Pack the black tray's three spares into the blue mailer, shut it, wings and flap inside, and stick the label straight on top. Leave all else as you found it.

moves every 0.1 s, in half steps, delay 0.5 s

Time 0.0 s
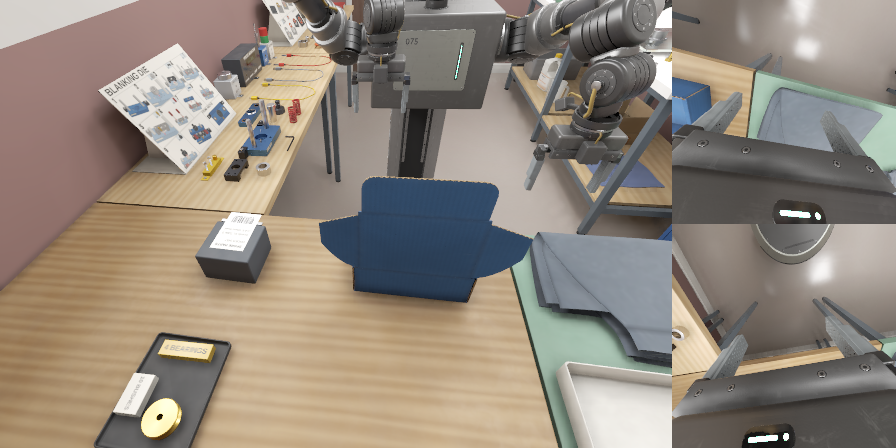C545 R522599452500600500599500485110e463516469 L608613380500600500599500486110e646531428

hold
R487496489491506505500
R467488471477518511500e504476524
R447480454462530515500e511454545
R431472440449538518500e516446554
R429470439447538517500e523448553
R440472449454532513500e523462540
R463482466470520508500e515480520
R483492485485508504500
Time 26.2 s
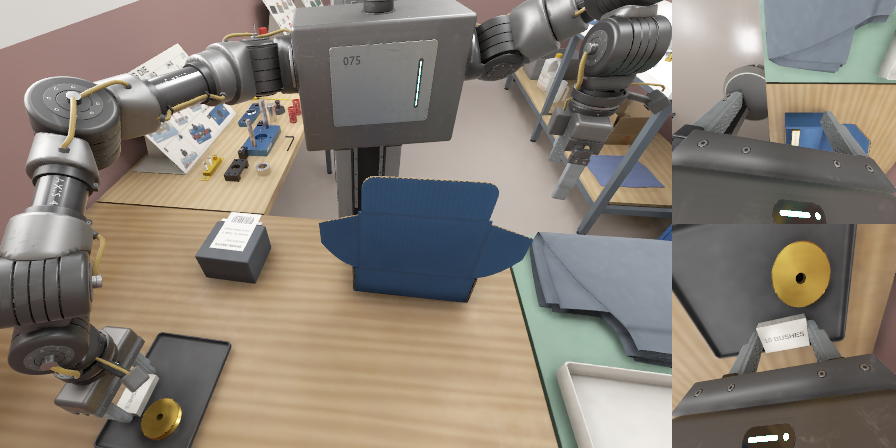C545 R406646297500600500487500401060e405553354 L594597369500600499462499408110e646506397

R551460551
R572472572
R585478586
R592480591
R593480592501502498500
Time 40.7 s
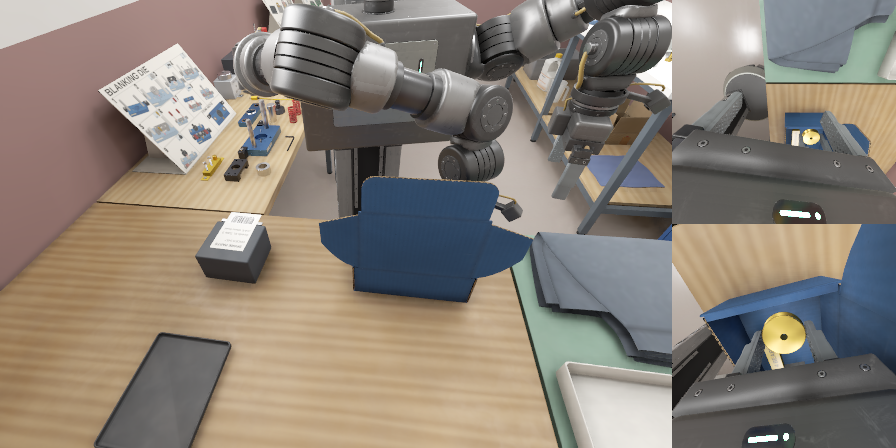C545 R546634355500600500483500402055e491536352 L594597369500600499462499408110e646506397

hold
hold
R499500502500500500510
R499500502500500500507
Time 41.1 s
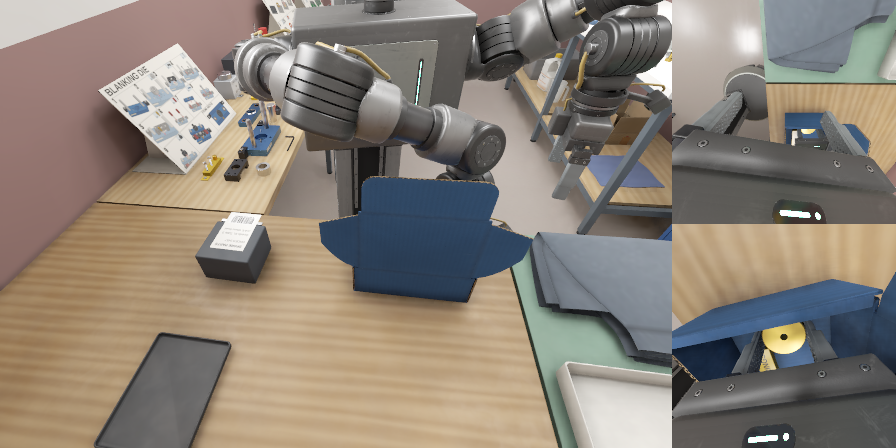C545 R546645355500600500483500402055e493545350 L594597369500600499462499408110e646506397

hold
R500500500
R500496500
R500478500
R500454500
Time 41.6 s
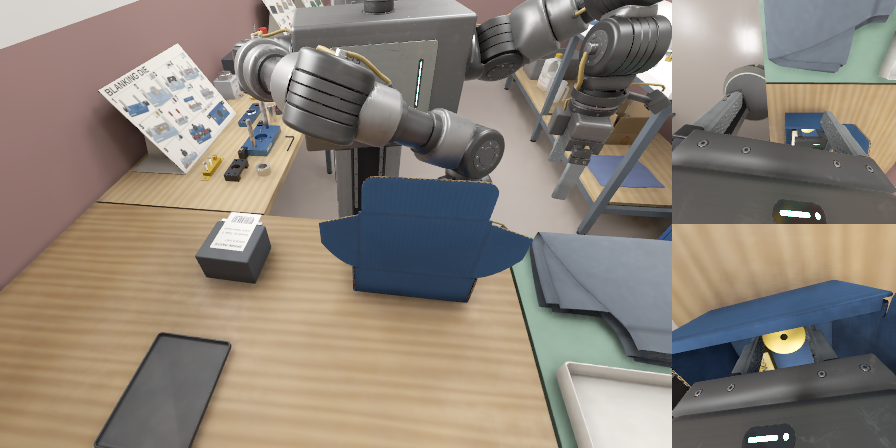C545 R546646355500600500482500402055e493546350 L594597369500600499462499408110e646506397

R498428499
R497410501
R491404505
R479410512
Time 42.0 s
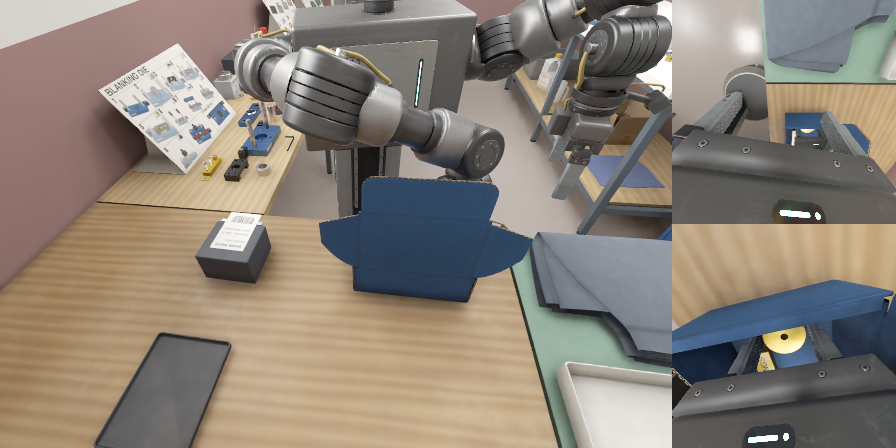C545 R546646355500600500483500402062e493546350 L594597369500600499462499408110e646506397

R451426527
R426442542
R412452549502500501500
R413456547
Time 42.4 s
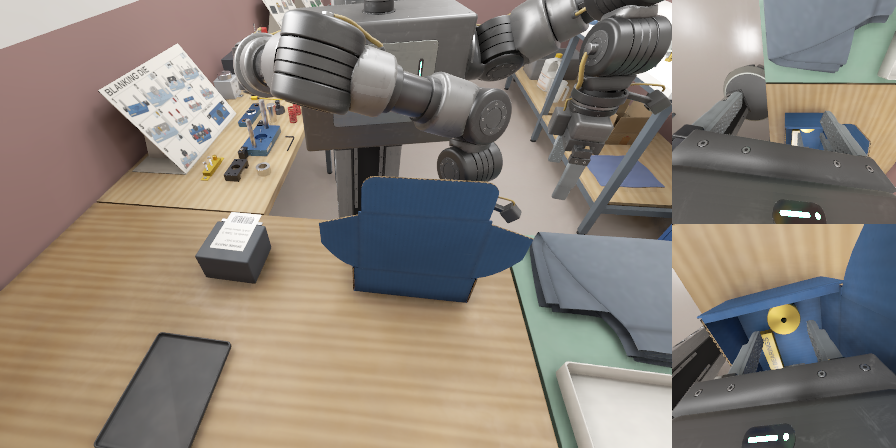C545 R546630355500600500482500402062e490537351 L594597369500600499462499408110e646506397

R428466539
R451476527
R474488516
hold
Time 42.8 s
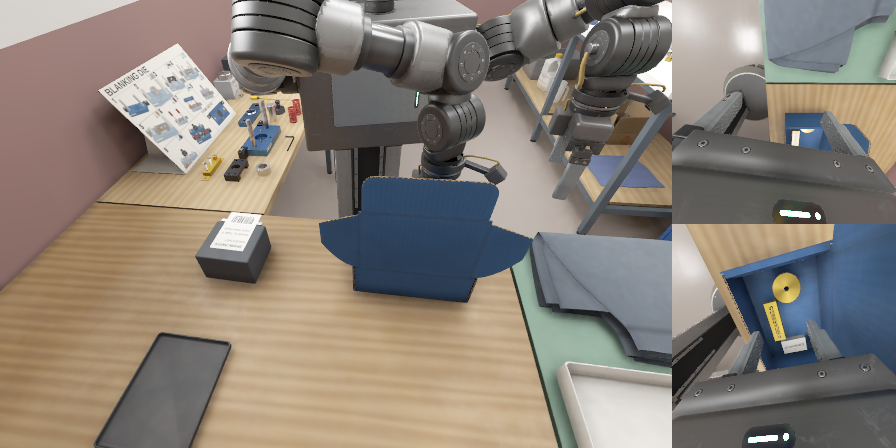C545 R535616361500600499483499402062e480525352 L594597369500600500462499408110e646506397

hold
hold
hold
B500500498
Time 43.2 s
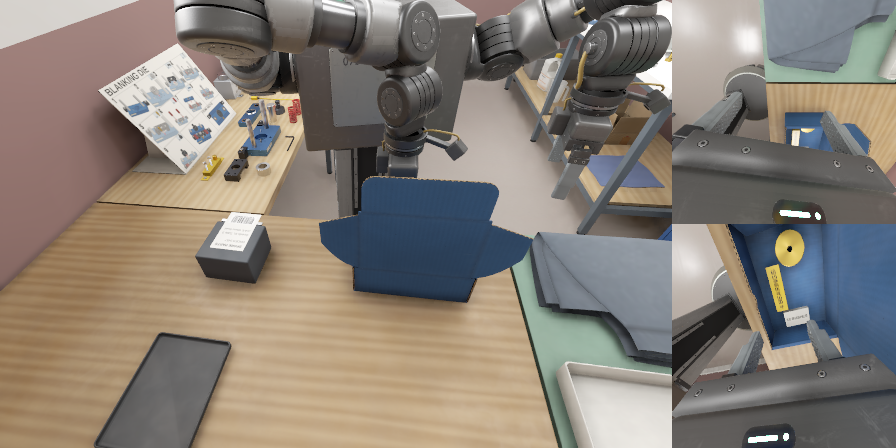C545 R523609368500600500482500402062e467519352 L594597369500600499462499408110e646506397

B498500493
B496500485
B494500477
R497500501 B492500469
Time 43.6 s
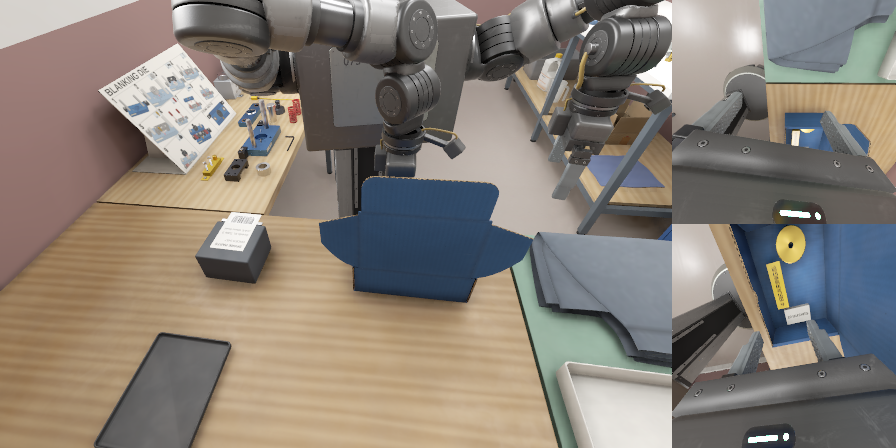C545 R522609369500600500482500402062e466518352 L594597369500600499462499408110e646506397

B489500461
R497500501 L498500499 B487500455
L497500501 B486501449
B485501442
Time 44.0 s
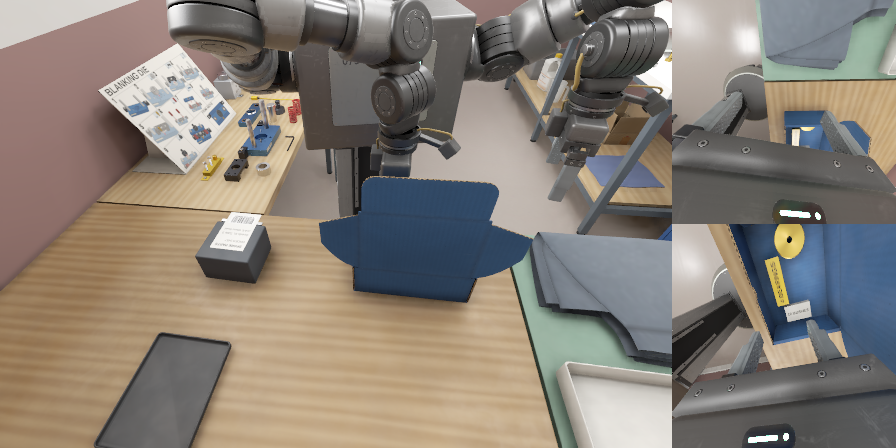C545 R520609370500600500479500402062e464519354 L592597367500600499459499409110e645506395

L497498501 B483501437
B481501433
R499498502 B480501427
B480502424
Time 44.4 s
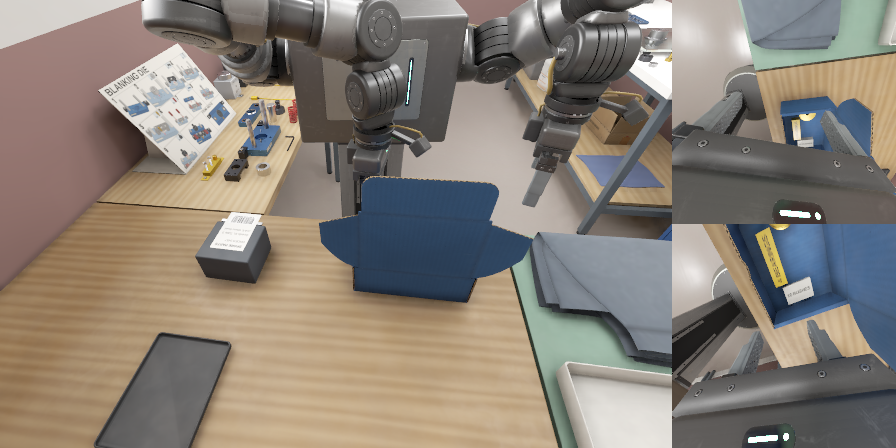C545 R510609374500600500470500405062e453519365 L582597364500600500450499414110e638506386

B479502422
L498500499 B478502420
B478502420
B478502420
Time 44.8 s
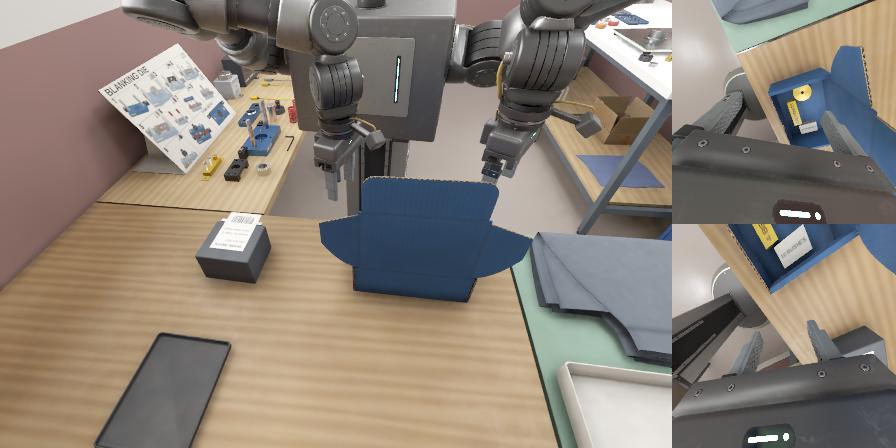C545 R493609386500600500449500414062e437519386 L561597361500600500432500427110e622506372

B478502420
B478502420
R500500500 B479502422
B479502424
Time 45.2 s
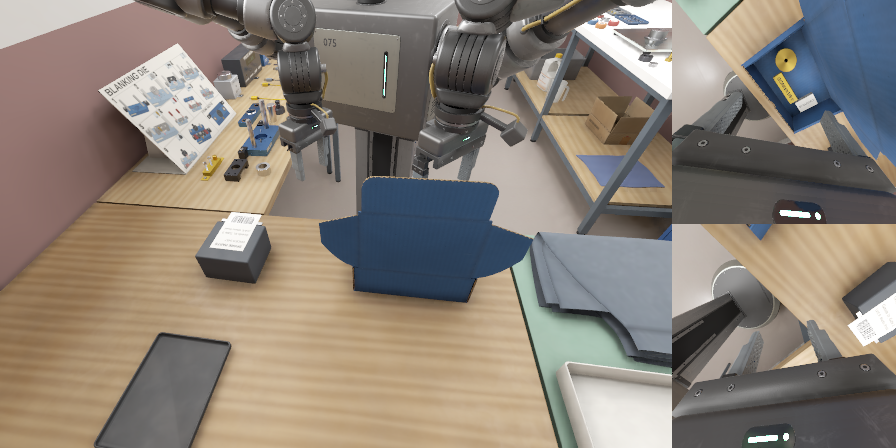C545 R478609404500600500430500429062e424518417 L537597363500600500416500445110e600506358

B480502427
B482502433
B483501437
B484501442
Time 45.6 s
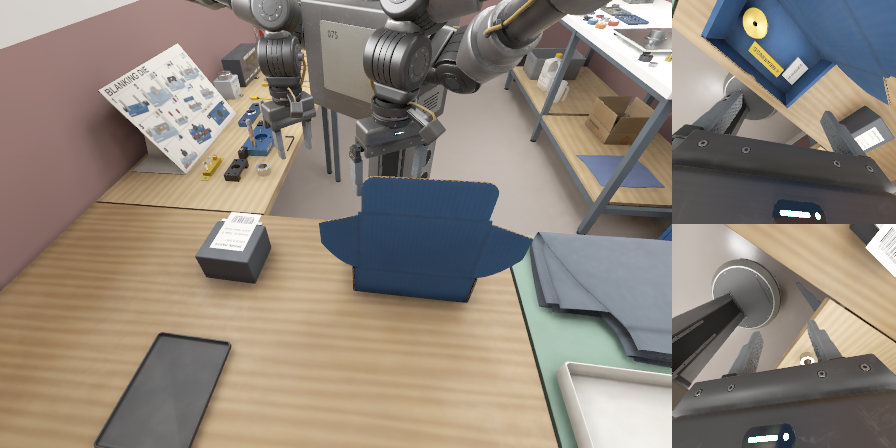C545 R467609425500600500415500448062e418518451 L515597371500600500405500468110e574506351

B485501447
B487501452
L503500499 B489501459
R501500498 B491501466
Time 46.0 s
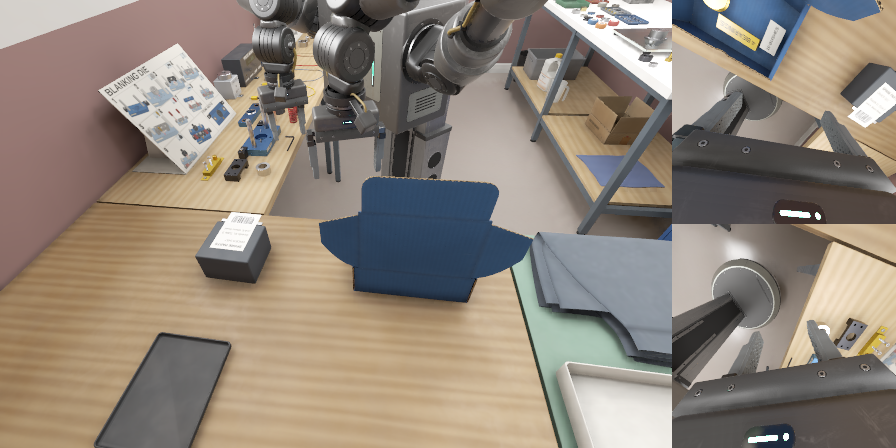C545 R462609443500600500406500466062e420519483 L499597381500600500401500487110e549506350

B493501474
B496501482
B498501489
L501500498 B499501497
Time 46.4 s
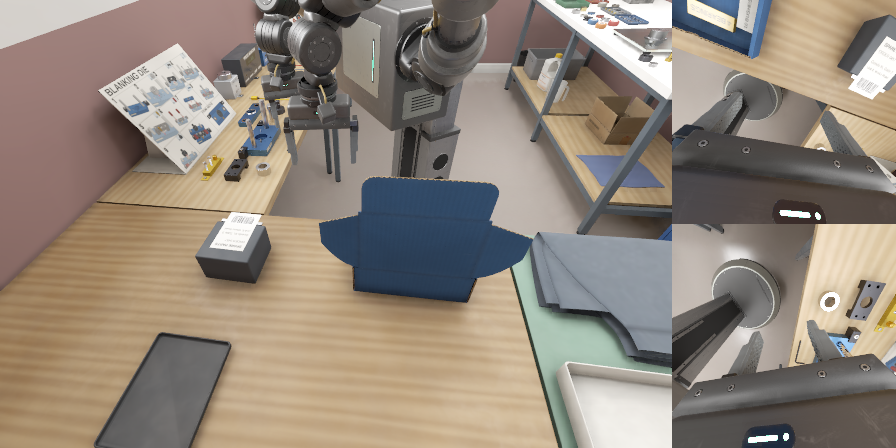C545 R462609461500600500401500483062e427519505 L486597393499600500400499505110e532506353

B499501506
R501500498 B499501516
B498501525
B497501534
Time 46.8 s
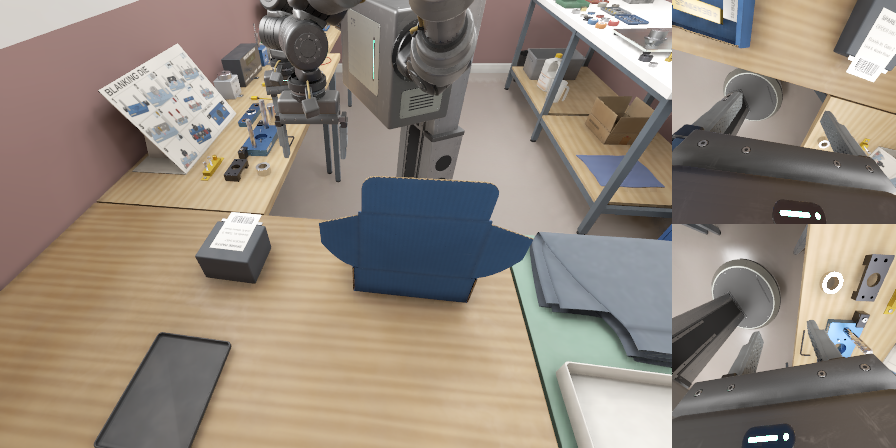C545 R462609467500600500400500490062e431519516 L482597398499600500401499512110e524506355

L503500499 B496501543
B495500552
R503500499 B494500558
B494500565
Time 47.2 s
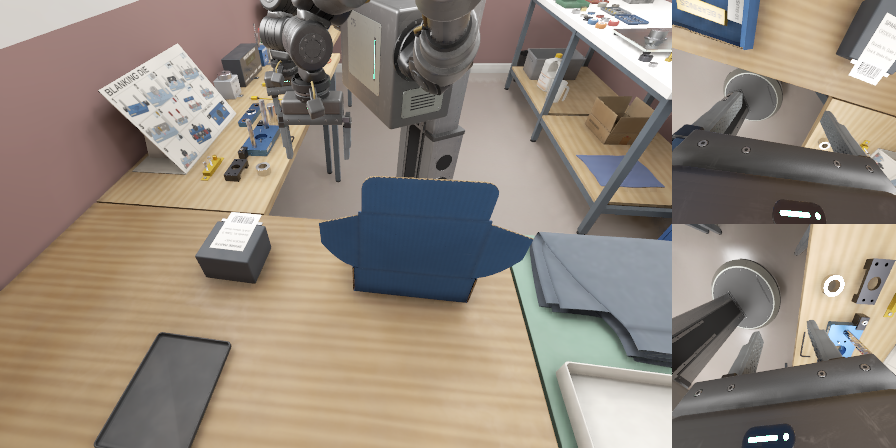C545 R463609465500600500401500487062e431519514 L485597396500600500400500509110e526506355

B493500571
L503500499 B492500574
B492500578
R502498501 B492500583
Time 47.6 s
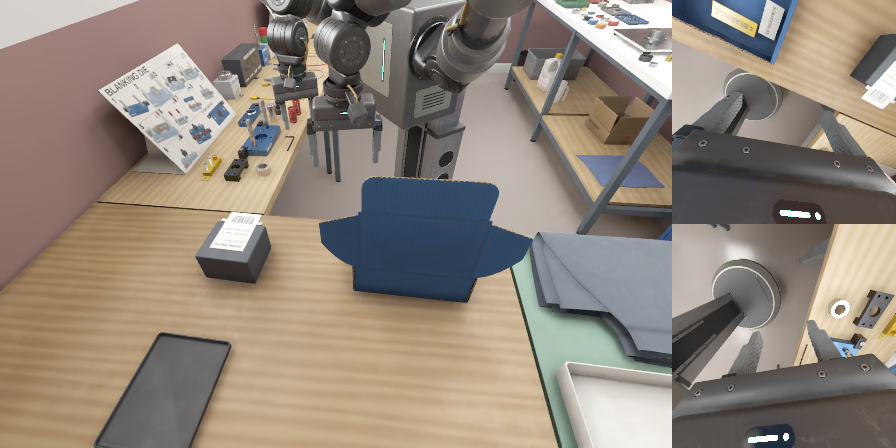C545 R470609455500600500403500474062e431519500 L501597389500600500400500496110e545506354

B492500583
B492500583
B492500583
B492500580
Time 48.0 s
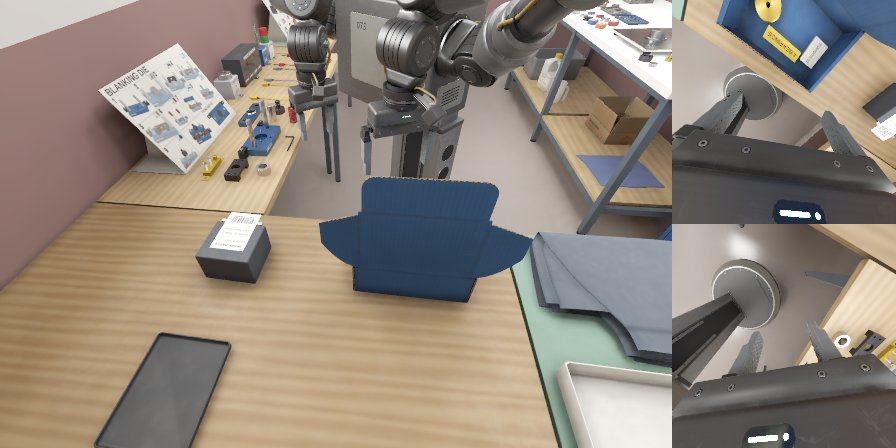C545 R483609441500600500411500454062e435519478 L527597383500600500403500475110e577506358

B492500578
B492500573
B493500567
R497500501 B494500561
